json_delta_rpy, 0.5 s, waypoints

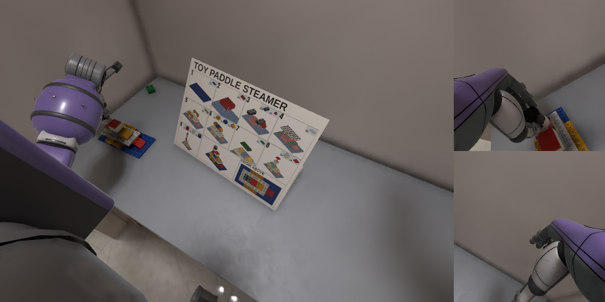R 494 -192 599, 0 0 -100, 100 0 0, 96, tips 15 -12 123, 21 106 124, 4 106 125, -13 107 122. L 354 646 122, 4 1 -100, 5 -100 -1, 23, tips 14 -26 124, 23 -64 126, 5 -64 125, -10 -43 56. Base. Head 30 55. Camera 126 36 614, 50 29 -82, 50 -87 0

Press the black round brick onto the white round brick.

{"right": {"position": {"x": 0.2, "y": 0.0, "z": -0.1}, "thumb": {"thumb_x": 0.0, "thumb_y": 0.1, "thumb_z": 0.0}}, "left": {"position": {"x": -0.8, "y": -0.5, "z": -10.6}, "rotation": {"roll": 0.0, "pitch": 0.0, "yaw": 0.1}, "grip": 0.09, "thumb": {"thumb_x": 3.7, "thumb_y": -33.0, "thumb_z": -12.9}, "index": {"index_x": -2.9, "index_y": 20.7, "index_z": -8.1}, "middle": {"middle_x": 0.6, "middle_y": 13.8, "middle_z": -6.0}, "ring": {"ring_x": 0.0, "ring_y": 0.9, "ring_z": 0.6}}}
